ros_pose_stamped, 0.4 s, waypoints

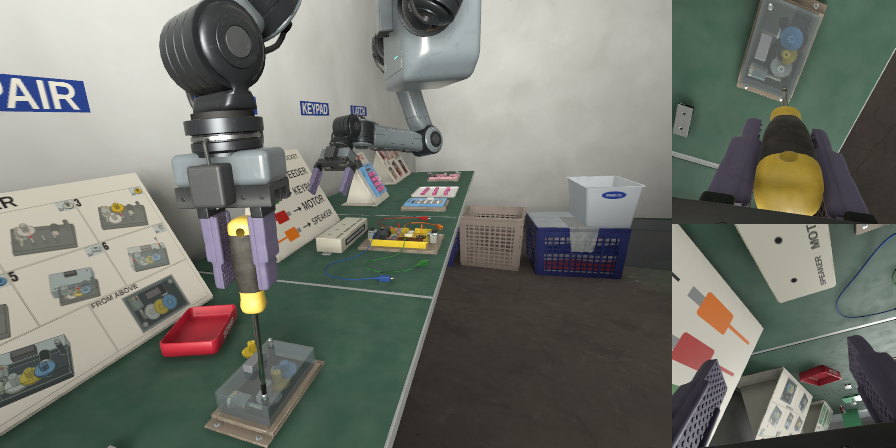R 291 49 160, 35 51 -79, -82 58 0, 94. L 392 698 186, 0 0 -100, -96 28 0, 36. Base. Camera 309 1042 320, -3 -97 -25, -100 5 -7
right_pose: {position: {x: 0.2914, y: 0.0493, z: 0.1603}, orientation: {x: -0.434, y: 0.839, z: 0.152, w: 0.289}}
right_gripper: {position: 0.0940}
left_pose: {position: {x: 0.3923, y: 0.6981, z: 0.1856}, orientation: {x: -0.600, y: 0.800, z: -0.001, w: 0.000}}
left_gripper: {position: 0.0358}
base: {forward: 0.0000, left: 0.0000, turn_left: 0.000}

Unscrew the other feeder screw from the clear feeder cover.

right_pose: {position: {x: 0.2913, y: 0.0491, z: 0.1601}, orientation: {x: -0.435, y: 0.839, z: 0.151, w: 0.289}}
left_pose: {position: {x: 0.3915, y: 0.6990, z: 0.1816}, orientation: {x: -0.871, y: 0.492, z: 0.003, w: 0.001}}
left_gripper: {position: 0.0000}
base: {forward: 0.0001, left: -0.0001, turn_left: 0.000}
